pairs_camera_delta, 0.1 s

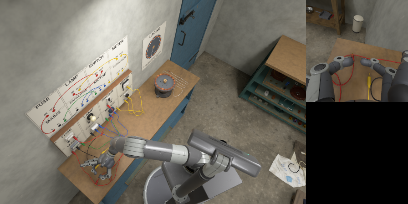R -385 508 1390, -53 83 15, -83 -55 10, 17, tips 0 -21 158, 30 125 157, 0 19 160, -30 125 157. Base. Camera 2381, 7 -53 -85

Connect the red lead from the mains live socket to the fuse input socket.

position x=+2 y=+8 z=+24 rotation rx=+0.0 ry=+0.3 rz=+0.4 grip=+1 thumb thumb_x=+0 thumb_y=+0 thumb_z=+0 index index_x=+0 index_y=+0 index_z=+0 middle middle_x=+0 middle_y=+0 middle_z=+0 ring ring_x=+0 ring_y=-1 ring_z=+1 | base forward=+0 left=+0 turn_left=+0.0
